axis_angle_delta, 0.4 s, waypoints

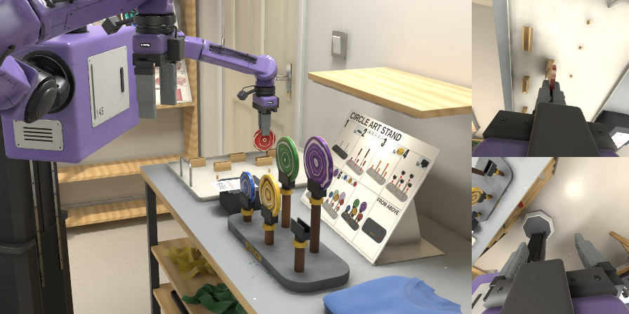R 336 -254 429, 0 0 -100, 0 -100 0, 94. L 341 718 125, 0 0 -100, 57 -82 0, 9. Base. Camera 707 -1243 665, -22 93 -30, 97 23 0

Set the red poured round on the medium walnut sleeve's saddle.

right position: 0.0 -0.1 0.0; rotation: 0.69 -0.73 -0.01 0.1
left position: -1.4 -7.6 9.1; rotation: 0.01 0.02 -1.00 7.6; gripper: 0.0
base: 0.0 0.0 0.0
